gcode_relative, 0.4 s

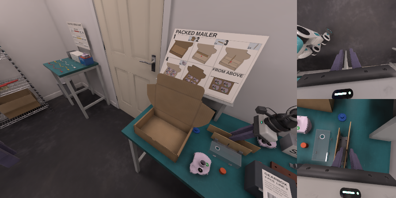R 466 -447 50, 24 33 -91, 80 -60 0, 26. L 280 400 239, 0 0 -100, 58 82 0, 25. Base. Head 0 39. Camera 155 1 561, 77 1 -64, 1 -100 0

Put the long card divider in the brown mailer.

T1 G91 G1 X-0.3 Y-0.3 Z-2.1 A0.0 B0.0 C0.0 S0.0
